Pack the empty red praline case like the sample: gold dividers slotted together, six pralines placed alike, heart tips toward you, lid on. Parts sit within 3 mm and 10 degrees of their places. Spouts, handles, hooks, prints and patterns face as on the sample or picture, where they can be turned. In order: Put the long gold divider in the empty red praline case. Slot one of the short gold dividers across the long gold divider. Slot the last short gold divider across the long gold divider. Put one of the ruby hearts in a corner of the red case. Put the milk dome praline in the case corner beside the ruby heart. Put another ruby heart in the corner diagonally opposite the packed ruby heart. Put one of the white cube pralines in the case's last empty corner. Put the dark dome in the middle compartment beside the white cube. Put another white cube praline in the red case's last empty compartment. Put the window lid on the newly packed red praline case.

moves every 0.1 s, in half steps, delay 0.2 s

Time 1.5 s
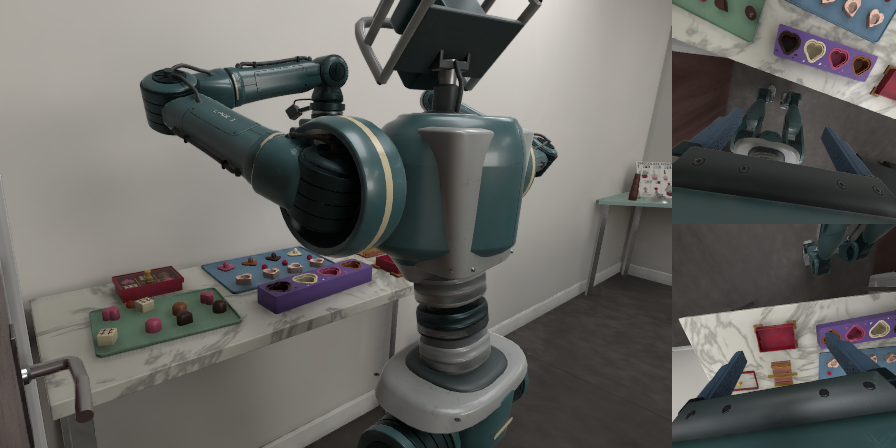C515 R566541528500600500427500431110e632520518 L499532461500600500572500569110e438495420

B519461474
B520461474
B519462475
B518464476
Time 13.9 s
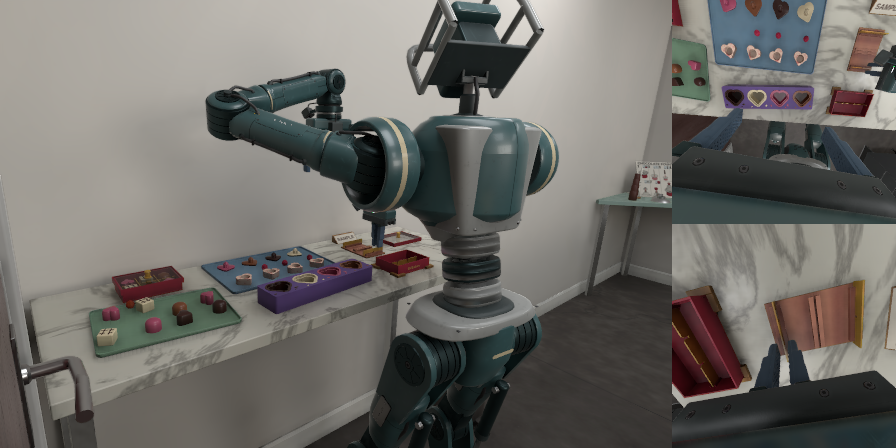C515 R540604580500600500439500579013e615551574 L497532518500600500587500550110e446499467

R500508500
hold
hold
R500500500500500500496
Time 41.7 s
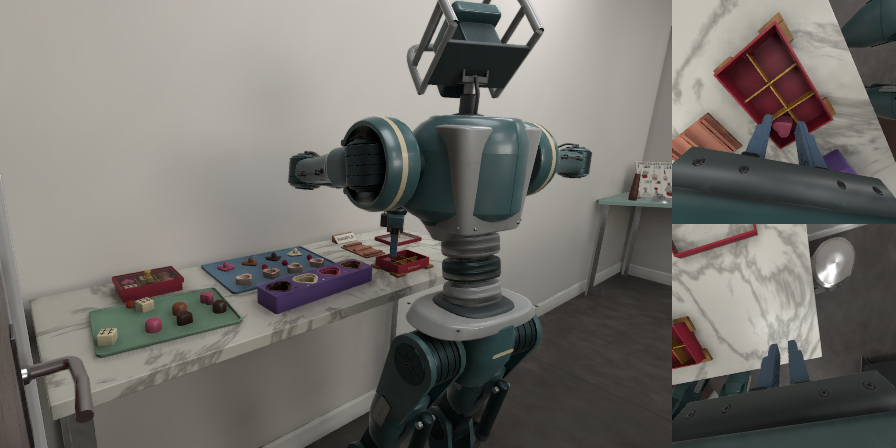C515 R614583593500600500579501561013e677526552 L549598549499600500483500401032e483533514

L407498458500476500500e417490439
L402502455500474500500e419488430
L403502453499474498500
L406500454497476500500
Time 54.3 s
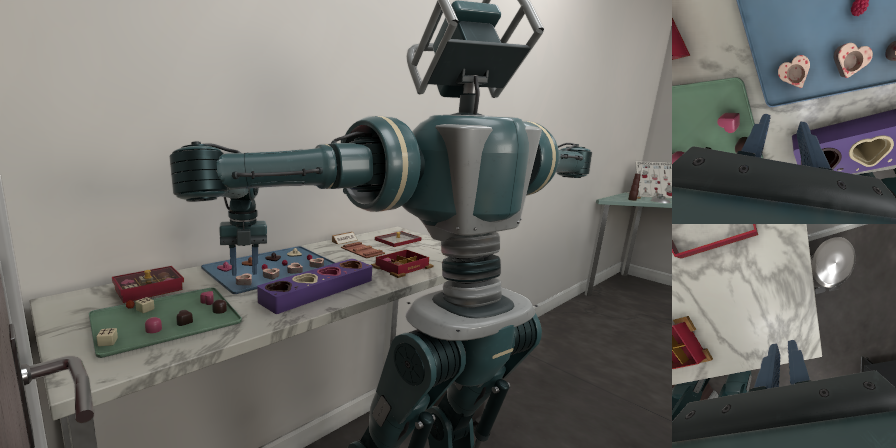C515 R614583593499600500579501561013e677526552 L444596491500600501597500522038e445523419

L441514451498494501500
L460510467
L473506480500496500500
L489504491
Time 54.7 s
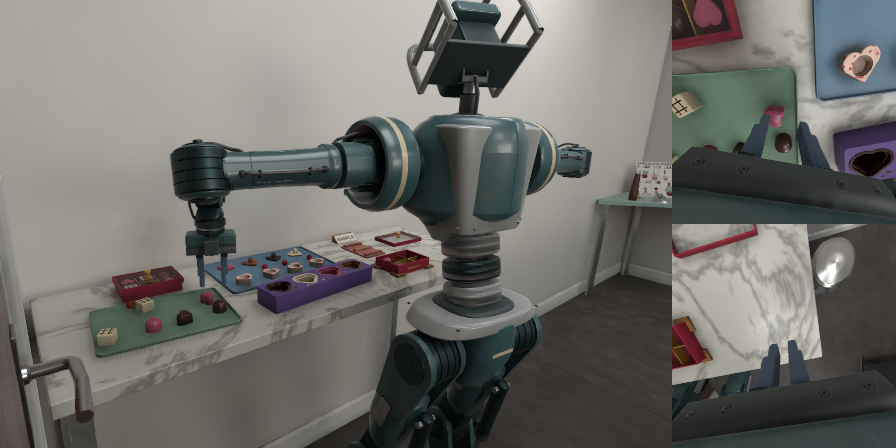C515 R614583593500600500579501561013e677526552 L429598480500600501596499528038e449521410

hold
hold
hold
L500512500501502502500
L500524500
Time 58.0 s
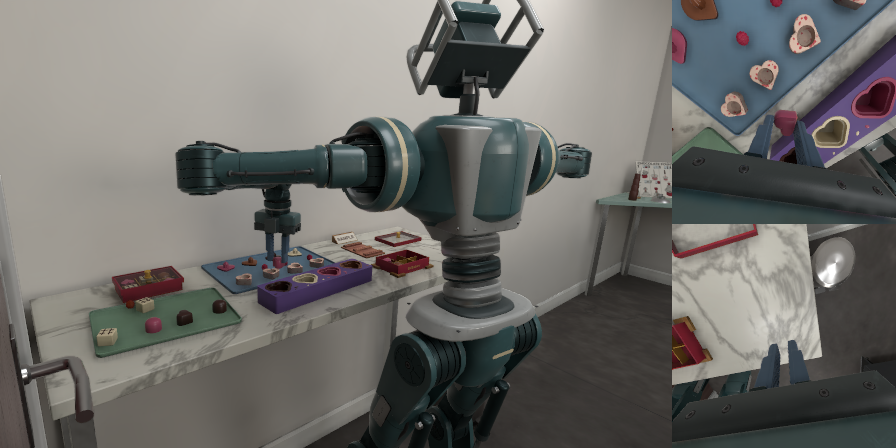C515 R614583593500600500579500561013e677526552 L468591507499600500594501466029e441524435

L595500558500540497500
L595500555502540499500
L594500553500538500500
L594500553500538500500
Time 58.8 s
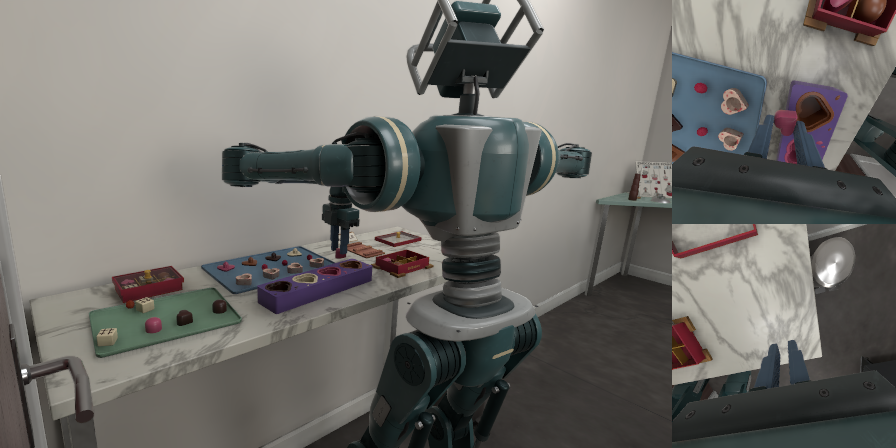C515 R614583593500600500579500561013e677526552 L509591530500600500559500420029e449527481

L598500545500538500500
L600500544502538499500
L600500544502538499500e582500567
L602504543502540499500e588498562
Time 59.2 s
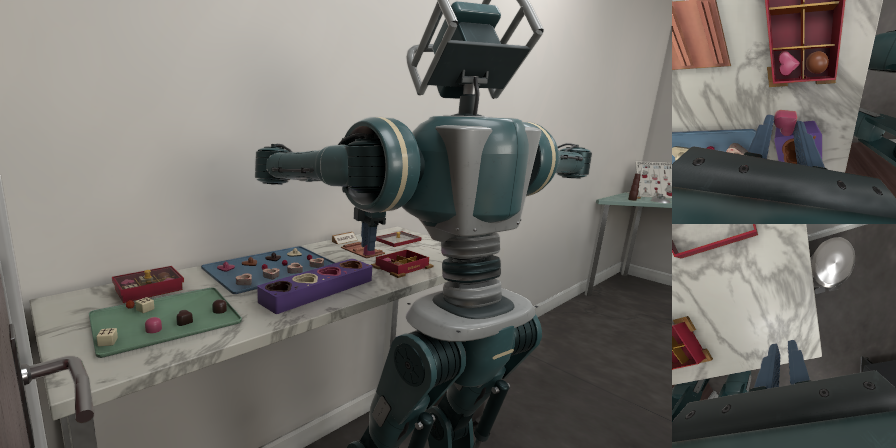C515 R614583593500600500579500561013e677526552 L531591540499600500534500406029e464529501

L602510540502540499500
L598514538500538500500
L588516533500534500500
L570518526502526499500
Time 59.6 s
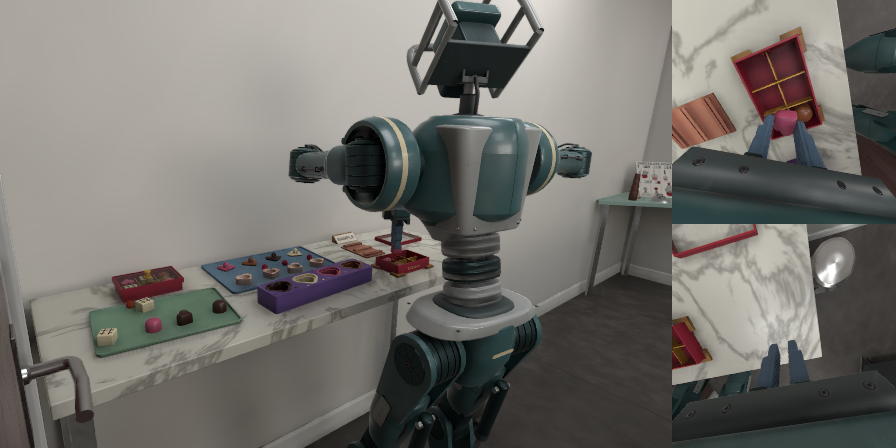C515 R614583593500600500579500561013e677526552 L553593549500600500504500400029e483530515

L547514518502518499500
L527508510500512500500
L513504505
hold
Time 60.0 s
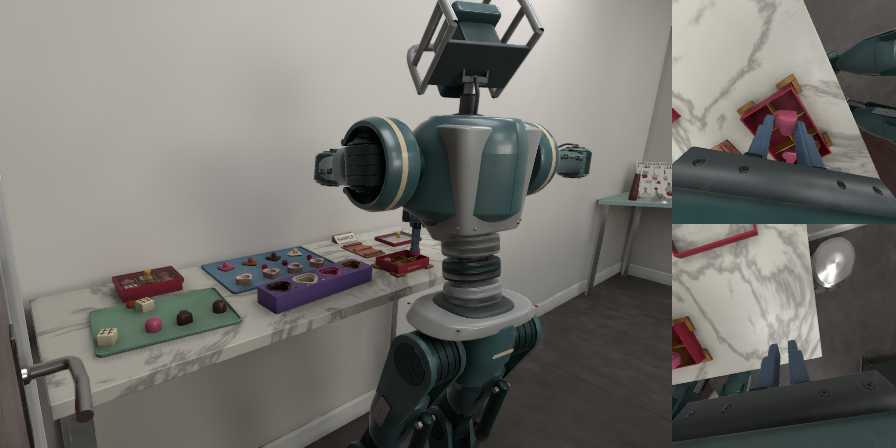C515 R614583593500600500579500561013e677526552 L567596554500600500486500401029e499532520

hold
L500500500502500499500
hold
L500502500
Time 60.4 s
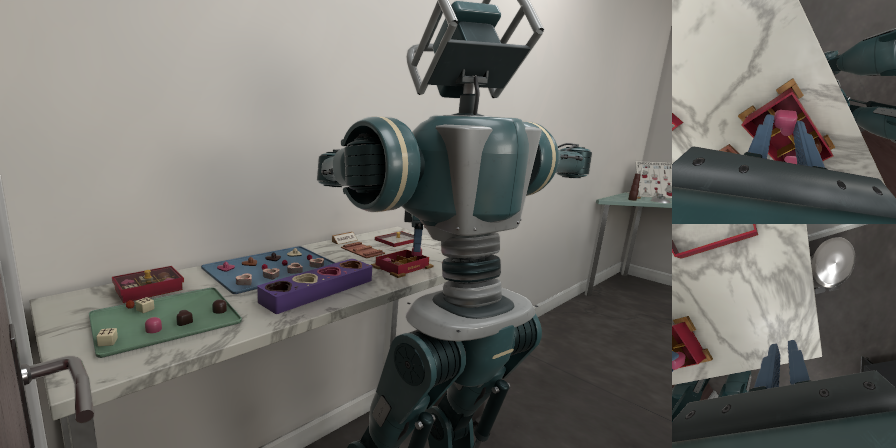C515 R614583593500600500579501561013e677526552 L568596554500600500485500401029e501533521

L499512498
L499524498
L500530500499500498500
L502528499
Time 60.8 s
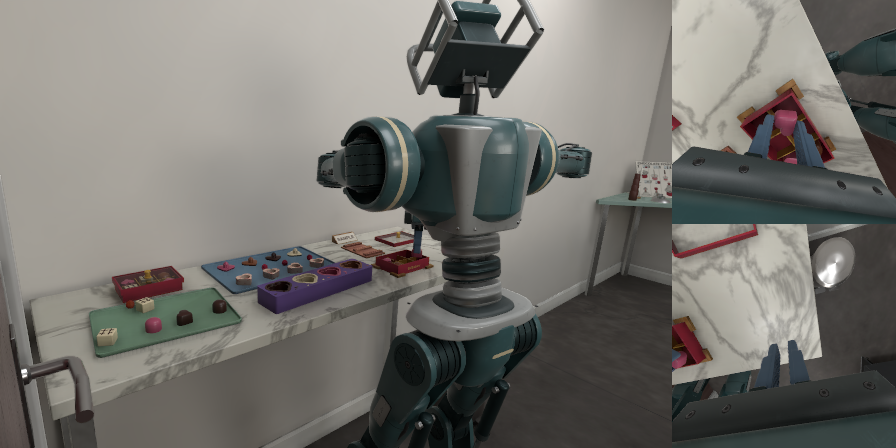C515 R614583593500600500579501561013e677526552 L568598554500600500485500401029e501533520

L500520497500502500500
L500510500500502500503
L500504500500500500500
hold
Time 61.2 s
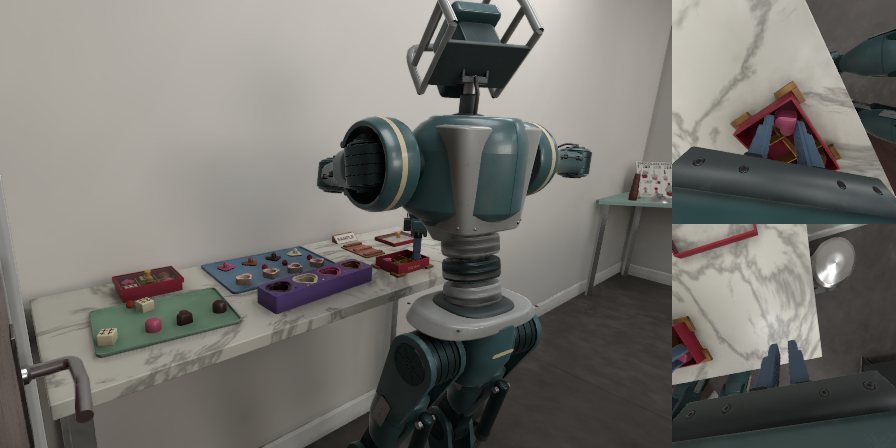C515 R614583593500600500579501561013e677526552 L568603554501600500484500401029e501536520

L491492501
L485482503
L487468502e487476502
L490462500500498500500
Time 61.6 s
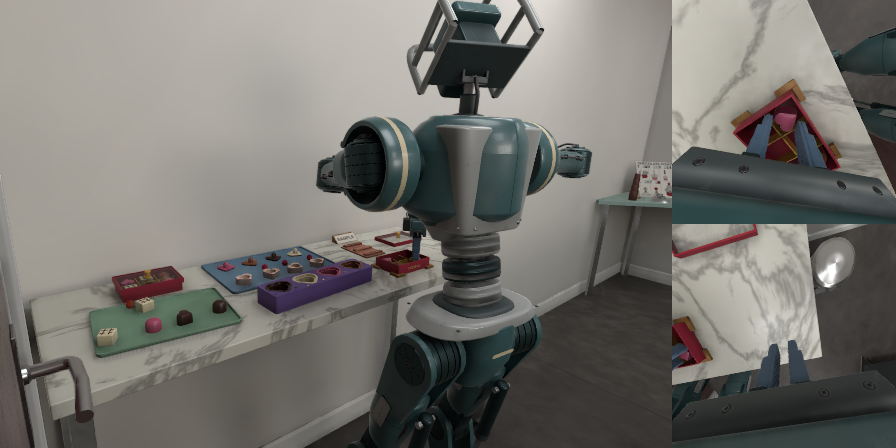C515 R614583593500600500579501561013e677526552 L567602554501600500485500401032e501536520

L467468489500490500500
L434476476500482500504
L408488467500476500500
L399496461500474500500
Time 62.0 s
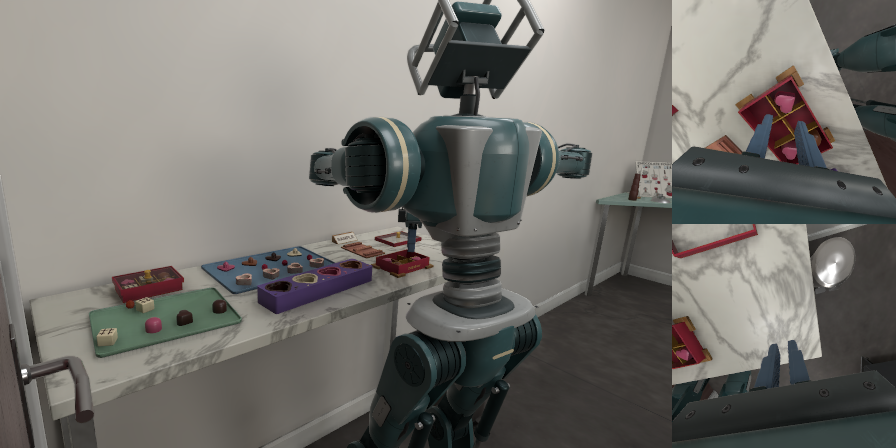C515 R614583593499600500579501561013e677526552 L561595553501600500489500401032e496532519

L398500457498472501500e407490448
L396500454498472501500
L396500454497472500500
L396500454497470500500
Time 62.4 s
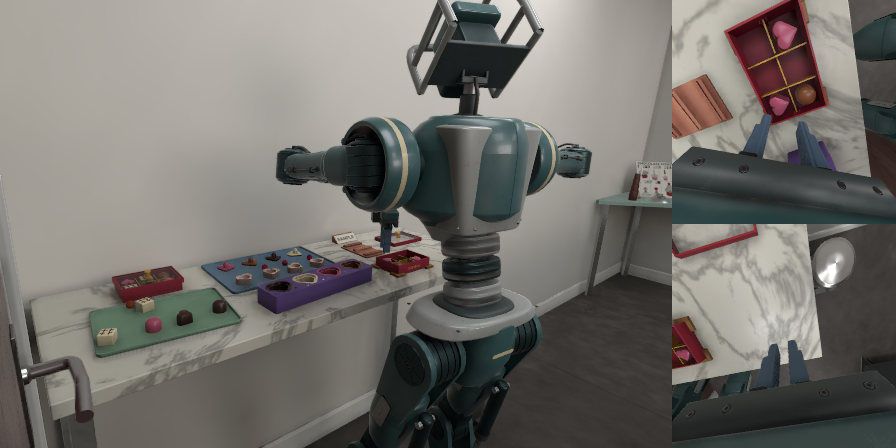C515 R614583593499600500579501561013e677526552 L539594545500600501509500400036e476530510

L398500453498472501500
L399500451500472500500
L401500450500472500500e438486406
L401502447498472501500
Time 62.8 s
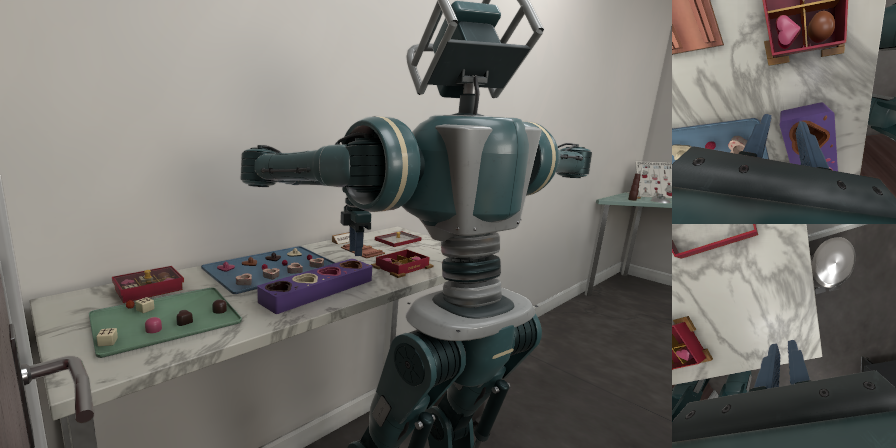C515 R614583593499600500579501561013e677526552 L517594534501600500531500405036e457529493

L402500445498470501500
L403500443498470501500
L404500441498472501500
L404500441498472501500
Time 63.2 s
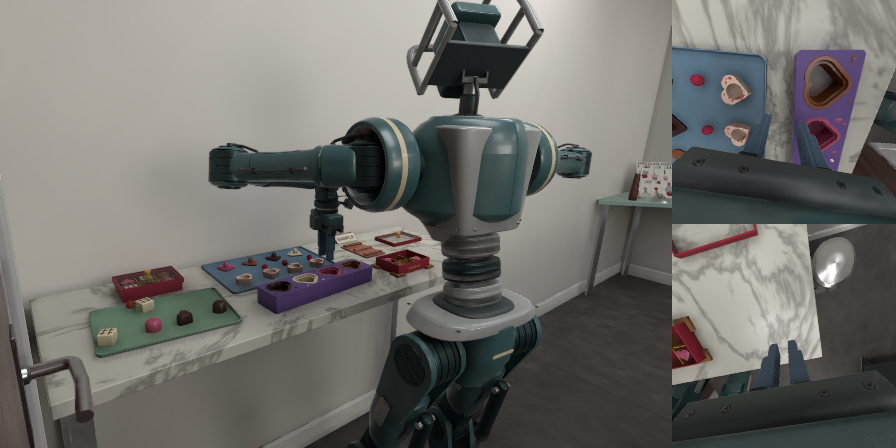C515 R614583593499600500579501561013e677526552 L495594523501600500551500414036e445527471

L404500438500470500500
L406500437501470502500e500482392
L408500436500470503500e506484395
L408500433498470501500e514490399
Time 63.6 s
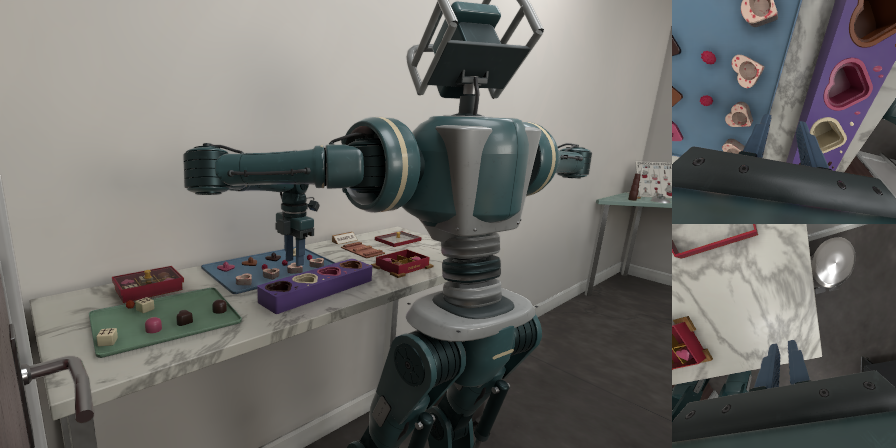C515 R614583593499600500579501561013e677526552 L474594510501600501569500427036e440526446

L411502430500472500500
L413500429500472500500
L415500428498472501500
L413500427498470501500
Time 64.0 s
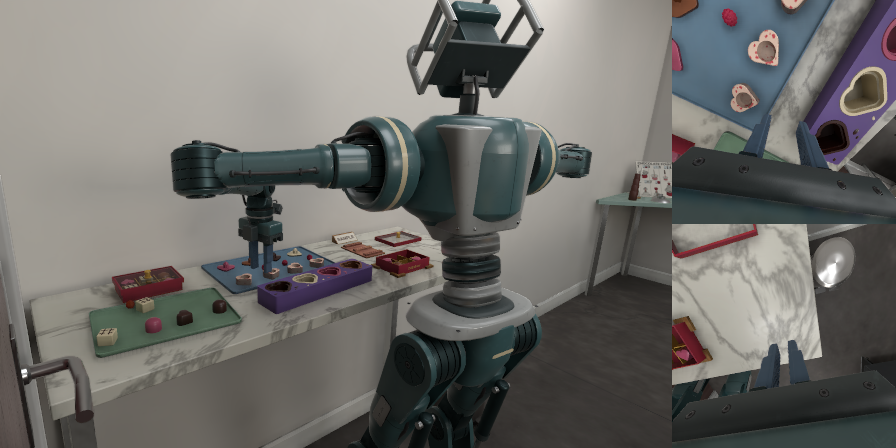C515 R614583593499600500579501561013e677526552 L454594495501600501583500444036e443523424

L415500425498470501500
L417500424498472501500
L419500420500472500500
L420500419500472500500
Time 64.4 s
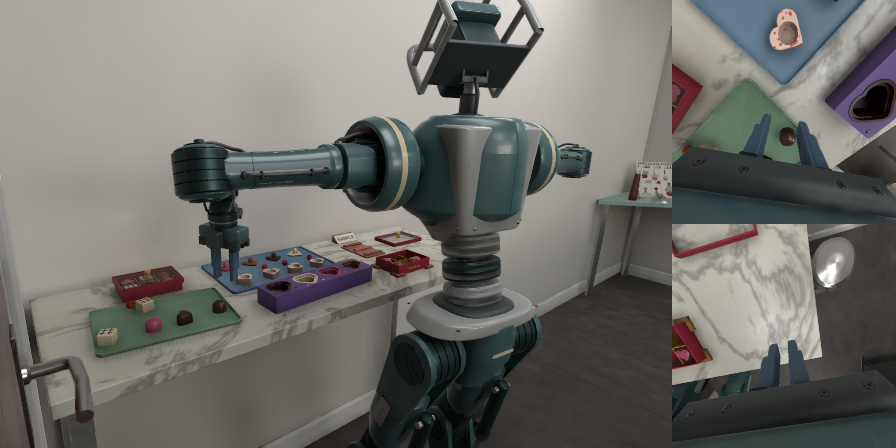C515 R614583593499600500579501561013e677526552 L436594479501600501593500464036e450521409

L422500418498472501500e523500464
L424500417498470501500e521502471
L425500416498470501500e515500477
L425504416501472502500e511498485
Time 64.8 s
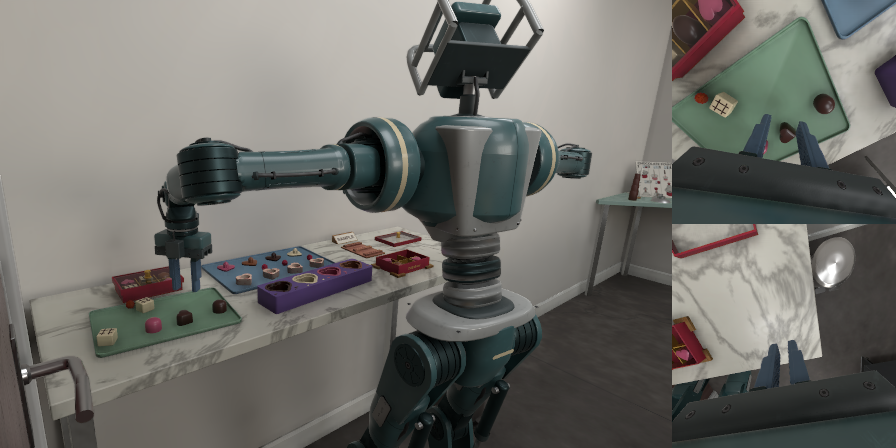C515 R614583593500600500579501561013e677526552 L418594462501600501599500484036e455520400

L425510416501472502500e504500492
L429514418498472501500e497502500
L441516427498476501500e493502507
L452516439498482501500e493502510
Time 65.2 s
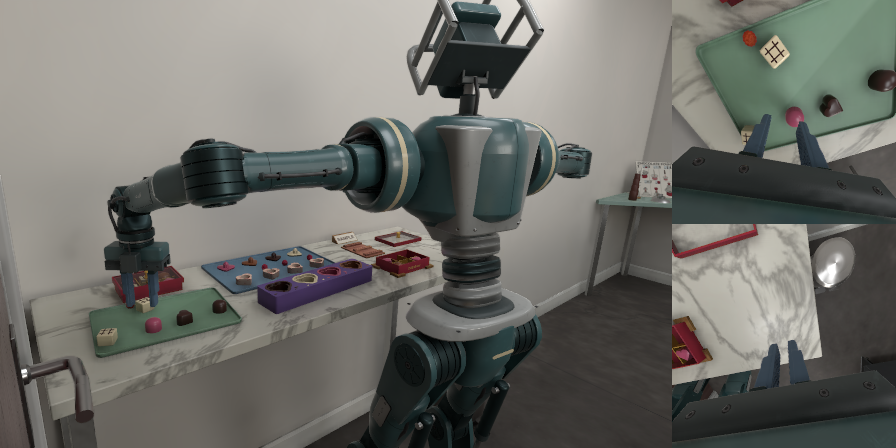C515 R614583593499600500579501561013e677526552 L402596444500600502600500506036e458520396

L468512459500488500500e491502509
L481508474500492500500e495500506
L492504489e497500502
Le498500501
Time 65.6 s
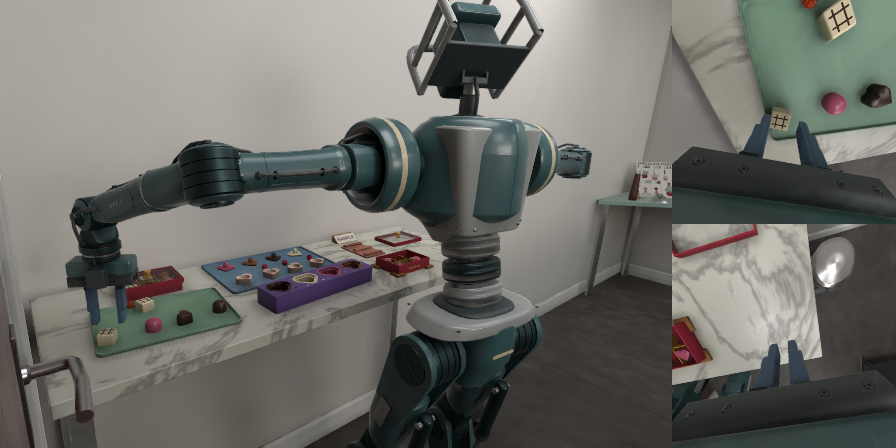C515 R614583593500600500579501561013e677526552 L393599432501600502598499519036e456521398

hold
hold
L500510500
L500520500
L500524500
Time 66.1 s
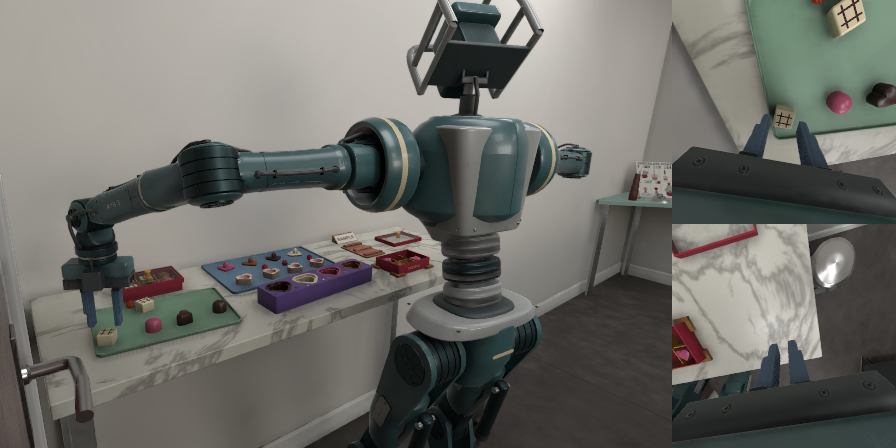C515 R614583593500600500579501561013e677526552 L392599431500600501598500519036e456521398

L500520500
L500510500
hold
hold
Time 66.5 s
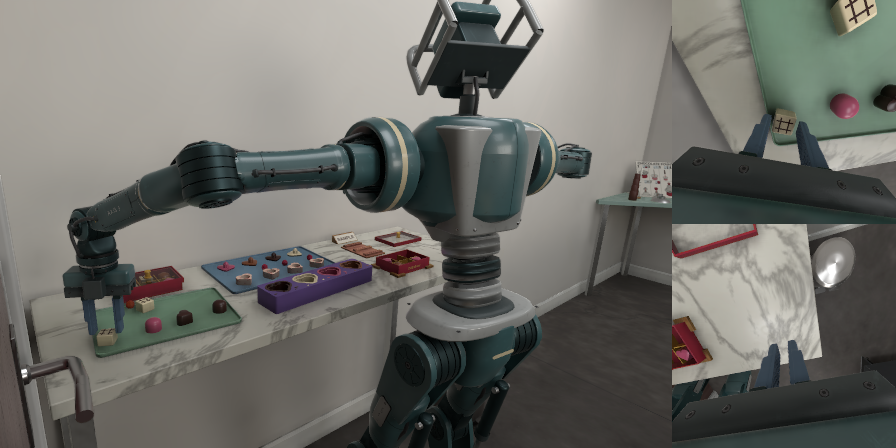C515 R614583593500600500579501561013e677526552 L392603432500600501598500519036e455521400

L500500500500500500497
hold
L500500500500500500497
hold
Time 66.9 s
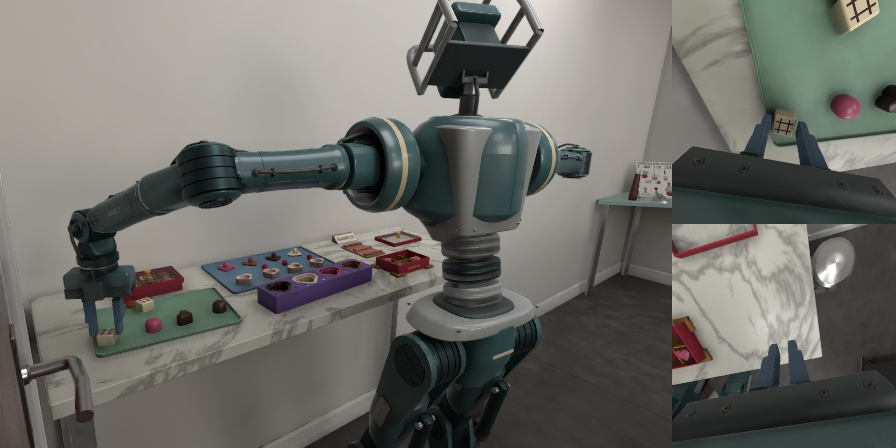C515 R614583593500600500579501561013e677526552 L392604432500600501598500519033e455521400

L500500500500500500497
hold
hold
hold
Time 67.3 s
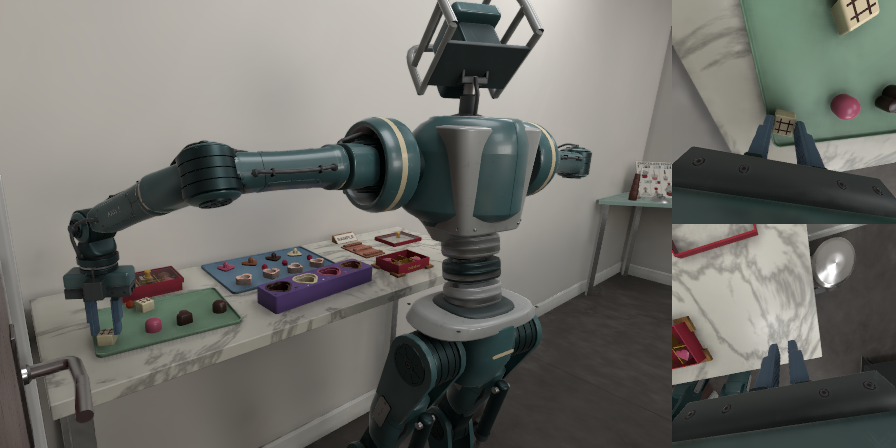C515 R614583593500600500579501561013e677526552 L392604432500600501598500519028e455521400

L500490500
L500472500
L509456513500498500500
L527450538500496500500
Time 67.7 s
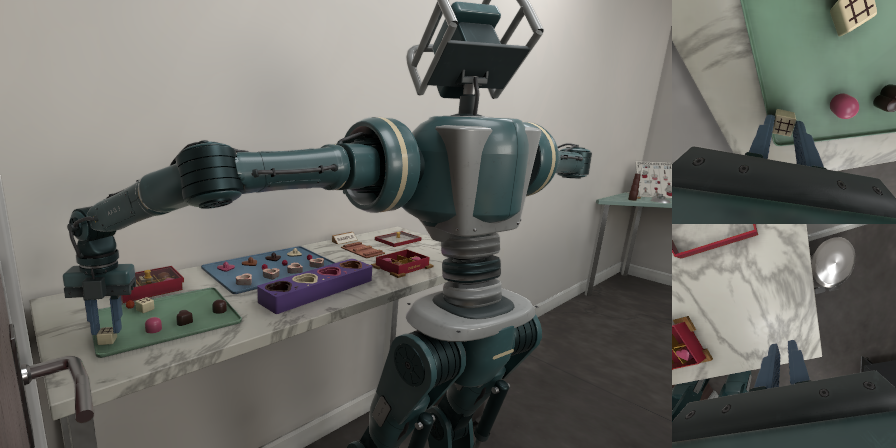C515 R614583593500600500579501561013e677526552 L392602432500600501598500519028e455521400

L546452561500496500500
L560462578502494499500e508502487
L569476586502494499500e503504493
L573488586502494499500e498502504
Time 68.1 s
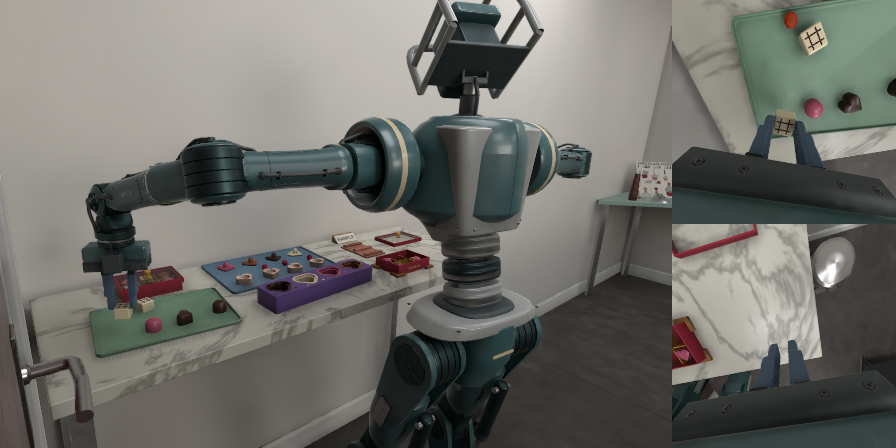C515 R614583593500600500579501561013e677526552 L399592441500600501598500522028e458520396

L575494584500492497500e491500511
L577498588502492496500e486502518
L577500588503492498500e480504524
L577500585502492499500
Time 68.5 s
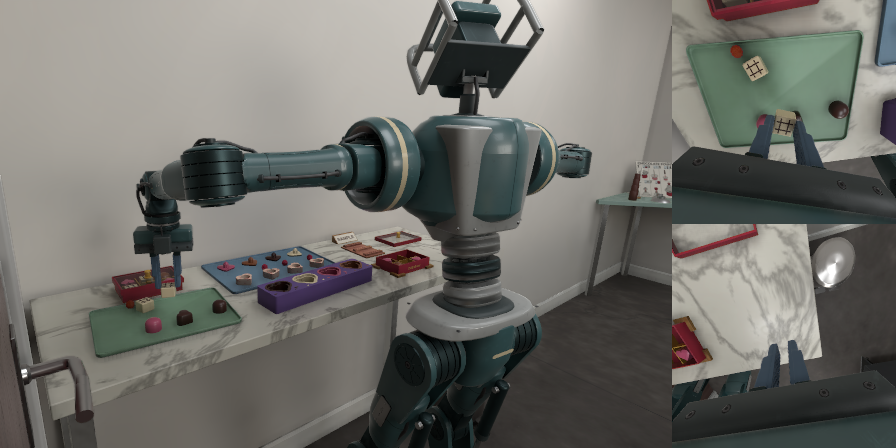C515 R614583593500600500579501561013e677526552 L415589459501600502596499527028e458520397

L578500582500494497500
L581500583500494497500
L581500580502492496500
L582500577503492498500
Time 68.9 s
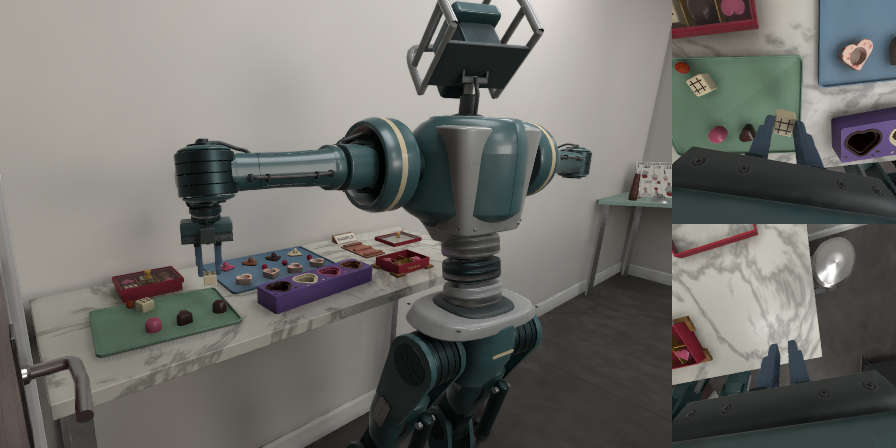C515 R614583593500600500579500561013e677526552 L433589477502600502595498532028e453521403

L584500577502492499500
L587500578500492497500
L586500576500492497500e469500584
L588500575500494497500
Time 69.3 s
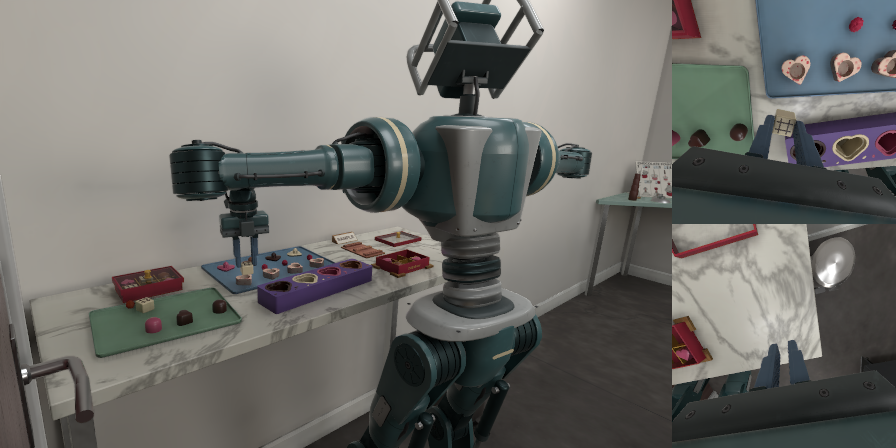C515 R614583593500600500579500561013e677526552 L451589494503600503593496537028e446522416

L588500572502494499500
L590502568503492498500
L590500568503492498500
L592498567500492497500
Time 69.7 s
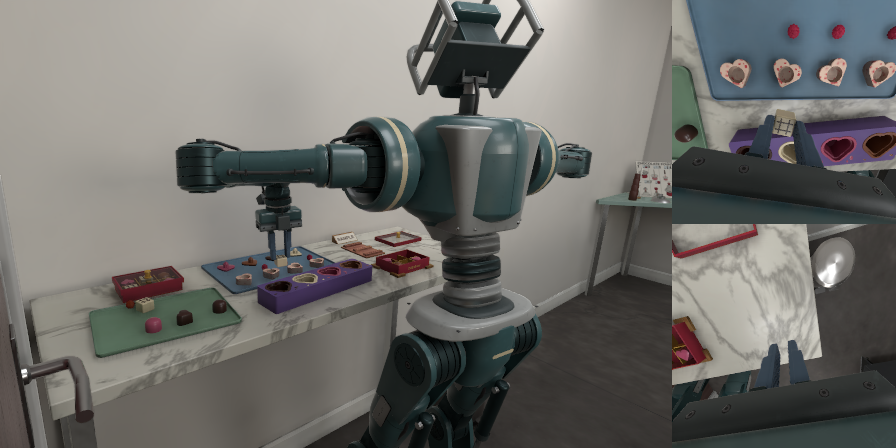C515 R614583593500600500579500561013e677526552 L470589510504600503591495542028e441523436

L594500566500492497500e512502614
L595500565500492497500
L594500563500492497500
L596500562500494497500
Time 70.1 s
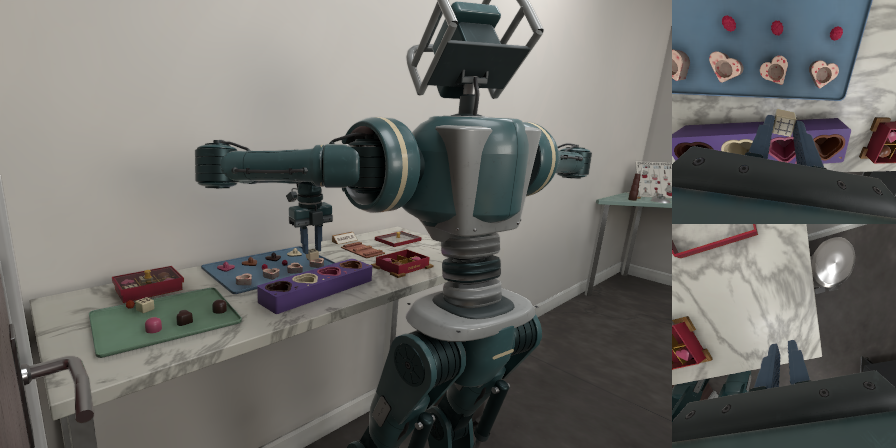C515 R614583593500600500579500561013e677526552 L490589524505600504588494547028e441525459

L597500561503494498500
L598500558503492498500
L598500555502492499500e559504590
L599500553502494499500e569504586
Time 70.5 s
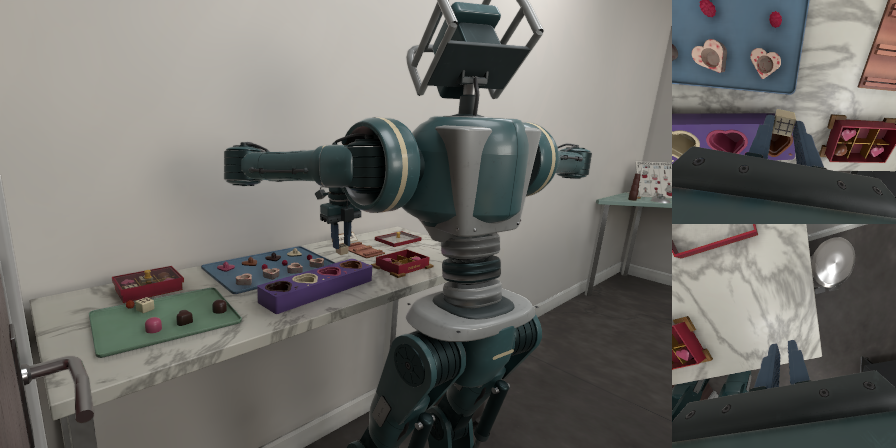C515 R614583593500600500579500561013e677526552 L512589537506600505585492552028e450527483

L600500554500494497500e573506578
L600502554500492497500e582508574
L600508551502492499500e587508568
L601514549503494498500
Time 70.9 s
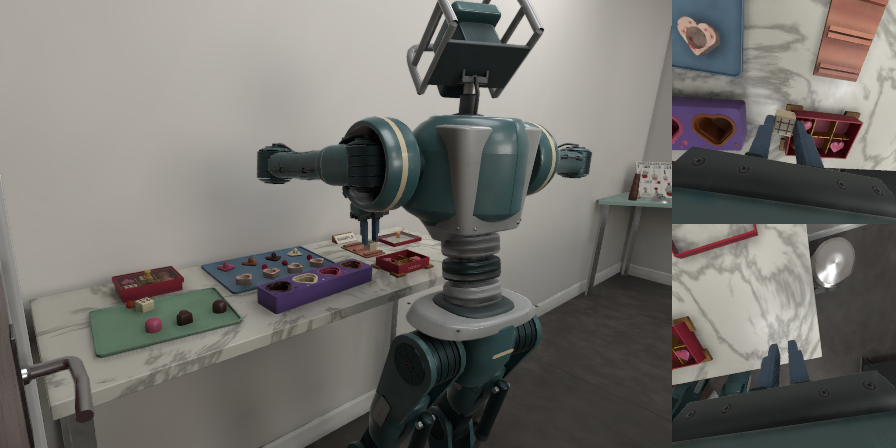C515 R614583593500600500579500561013e677526552 L533590549507600505582492556028e465529502

L593518544502494496500
L578520538
L559518527502496499500
L537514518
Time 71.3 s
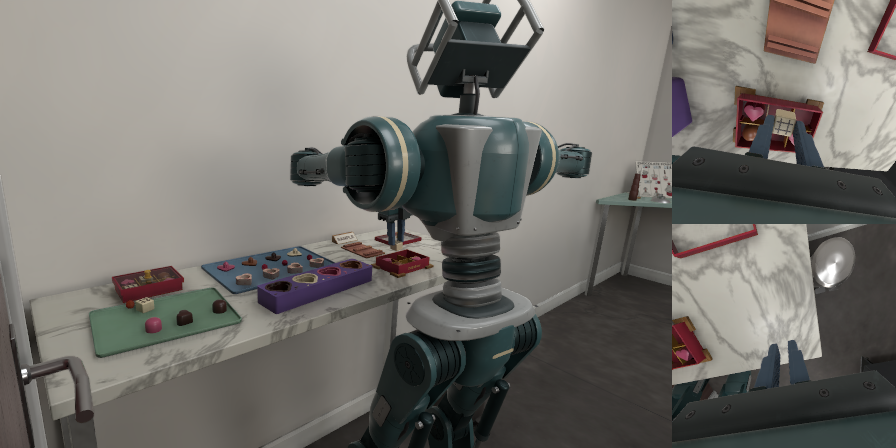C515 R614583593500600500579500561013e677526552 L554593559508600506579490560028e484532515

L520506511
hold
hold
hold
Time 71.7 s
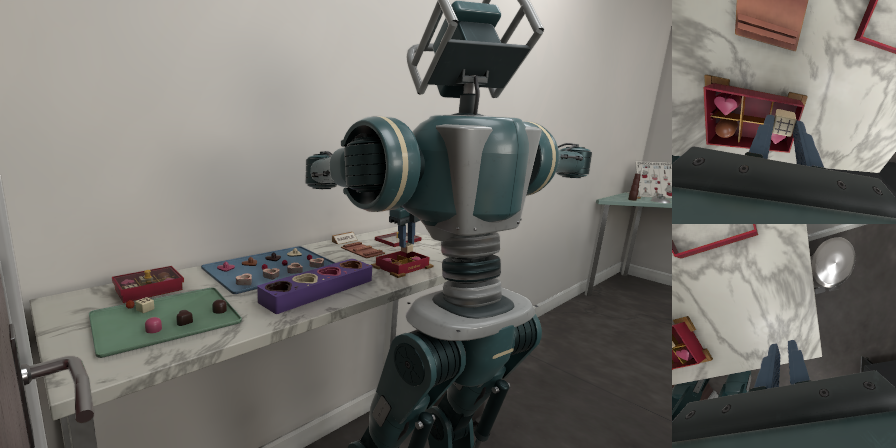C515 R614583593500600500579501561013e677526552 L562595562508599506578490561028e494534518

hold
L500514500
L501528502
L500534500
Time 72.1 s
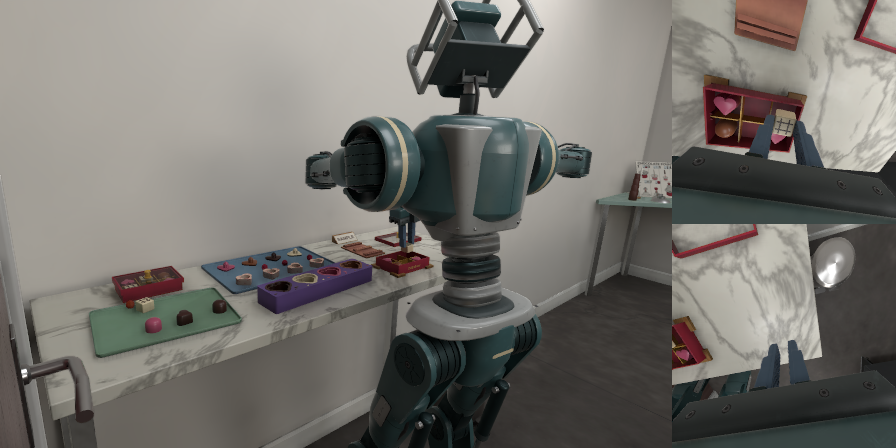C515 R614583593500600500579501561013e677526552 L562595562508599507578489561028e494534518

L498530501
L500520500e503504500
L500512500500500500503
hold
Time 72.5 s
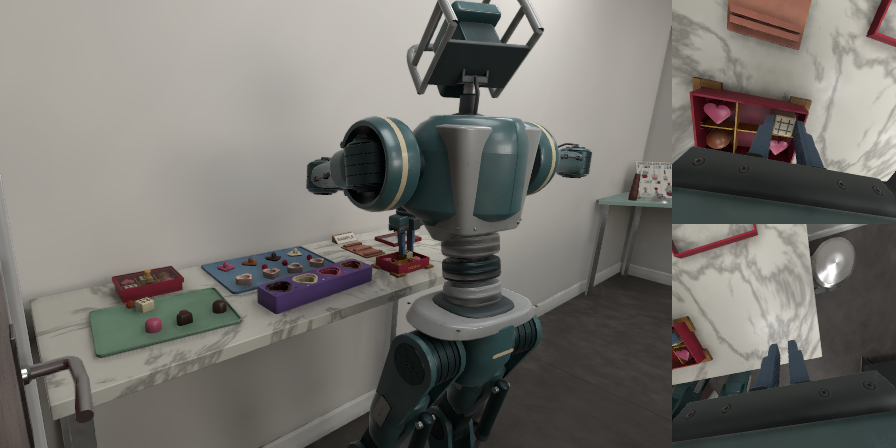C515 R614583593500600500579501561013e677526552 L562602562508599507578489561028e494537518

hold
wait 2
L495492496
L493482493
L495474496
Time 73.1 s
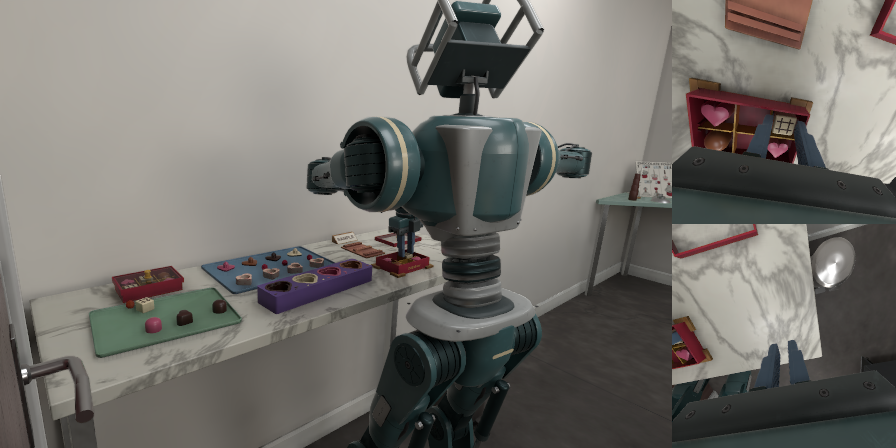C515 R614583593500600500579501561013e677526552 L562603562508599507578490561031e495537518

L499472498
L500482500
L500492500
hold
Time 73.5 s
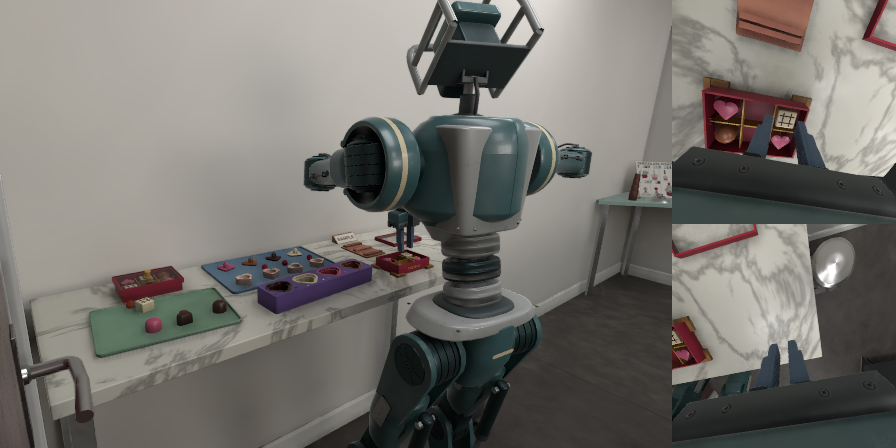C515 R614583593500600500579501561013e677526552 L561597561508599507578489561031e493535518

L500500500
L497500500500500500508
L485500496
L467498489
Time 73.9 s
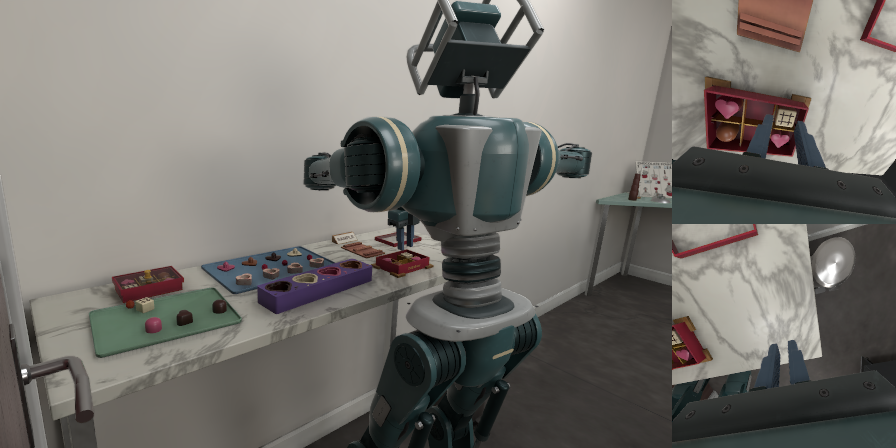C515 R614583593500600500579501561013e677526552 L560597561508599507578490561031e492535518

L438494478498500501500
L414490468e424484466
L399492461500500503500
L397494458
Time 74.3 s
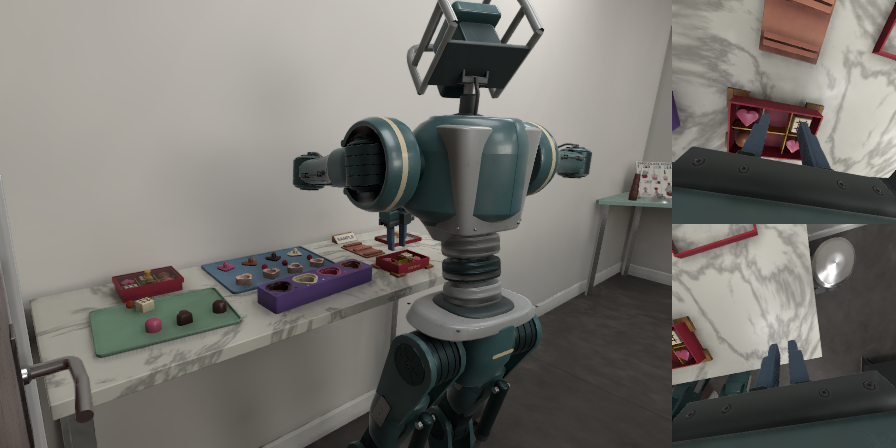C515 R614583593499600500579501561013e677526552 L551596558508600506578490561039e486534515

L396498454497500502500
L398498453
L401500450497500502500e428486426
L401500447e434484421
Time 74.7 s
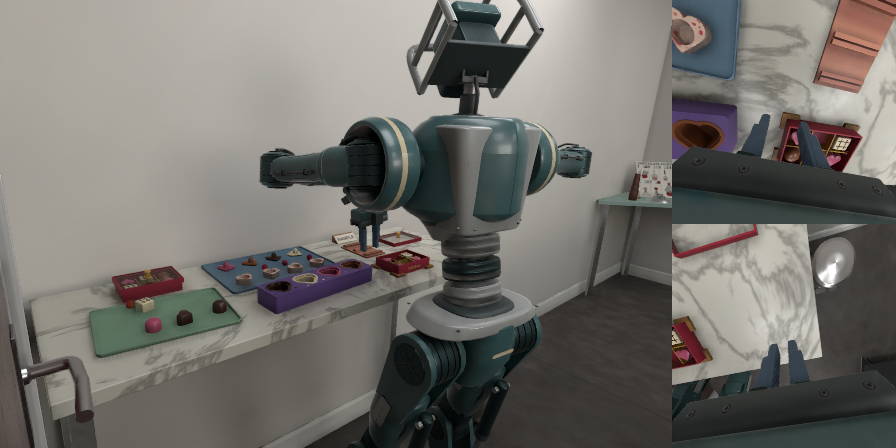C515 R614583593499600500579501561013e677526552 L528595549506600506578491561039e466532503

L405500445e440486415
L404500441497500502500
L407500438
L409500437498502504500
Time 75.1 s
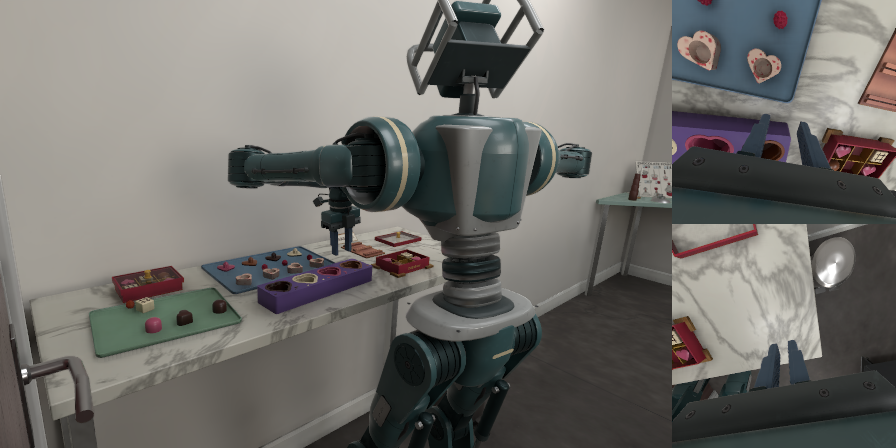C515 R614583593499600500579501561013e677526552 L507595537506600505579493561039e452529485

L409502434
L411500430
L416500427497500502500e484486394
L417500424e493482397
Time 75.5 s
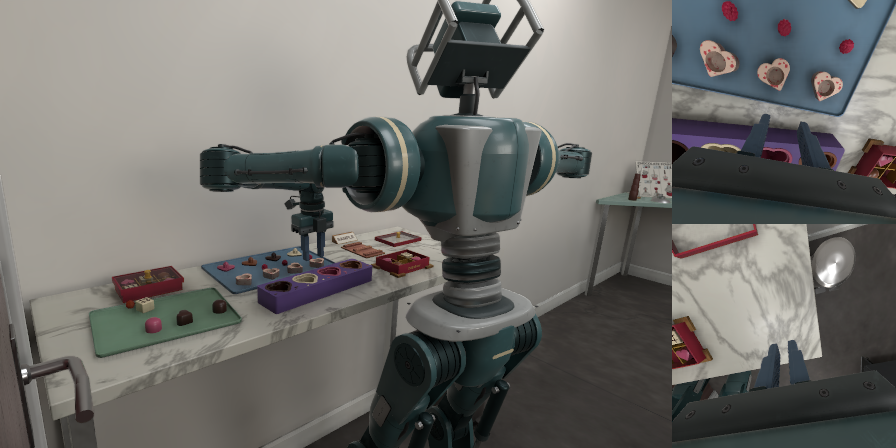C515 R614583593499600500579501561013e677526552 L486595524504600504579494561039e442527463

L418500423
L420500422498500501500
L423500420497500502500
L425500416
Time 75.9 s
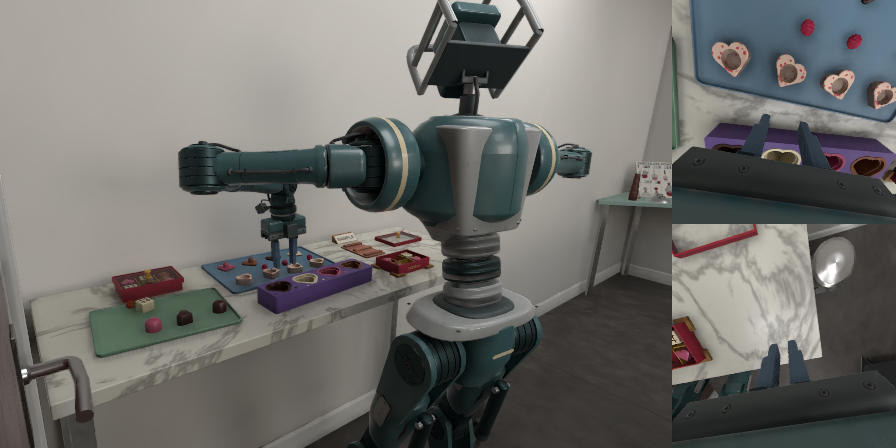C515 R614583593499600500579501561013e677526552 L468595507503600503579496561039e441524439

L427500414498500504500
L430500412
L433500413497502502500
L436502413
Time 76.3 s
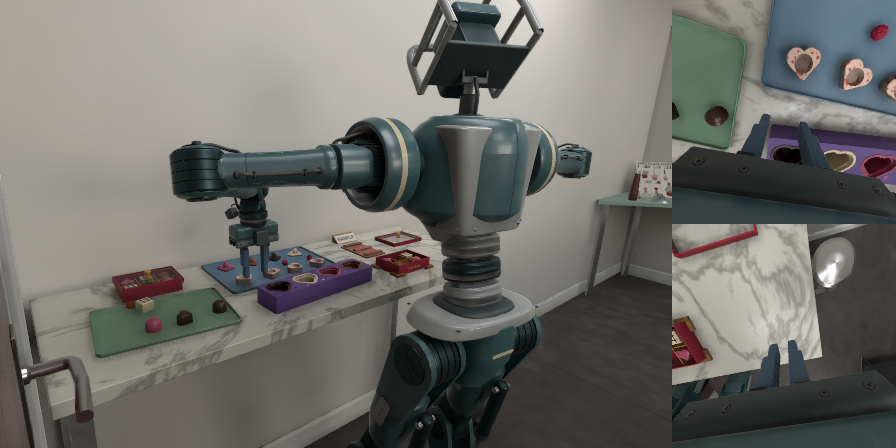C515 R614583593499600500579501561013e677526552 L452595489501600502579498561039e446523417

L447506425
L459510439
L476516463500500503500
L491520484
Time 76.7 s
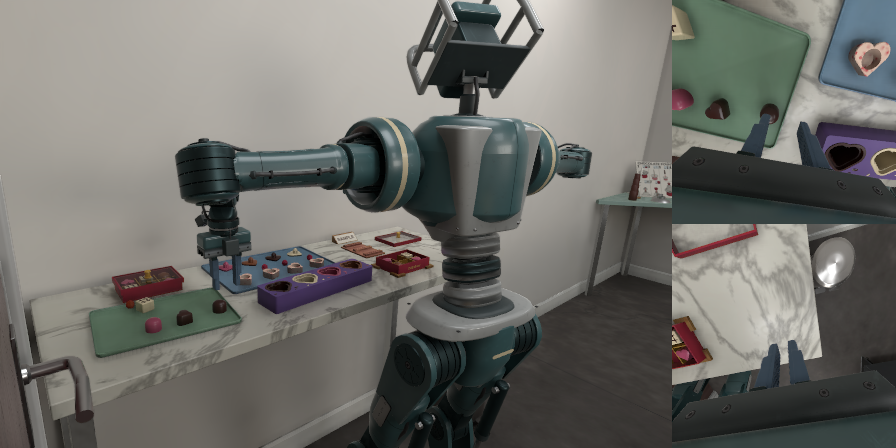C515 R614583593499600500579501561013e677526552 L439596472501600501580499560039e454520401

L498514497
hold
hold
hold
